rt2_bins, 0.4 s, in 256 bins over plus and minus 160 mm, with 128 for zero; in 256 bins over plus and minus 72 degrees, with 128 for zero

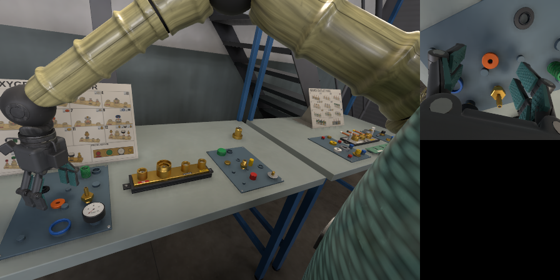R 705 297 936, 0 1 -100, 65 -76 -1, 80. Camera 181 255 1334, 66 -60 -45, -61 -78 14

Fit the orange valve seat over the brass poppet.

0 129 128 117 128 128 123 161
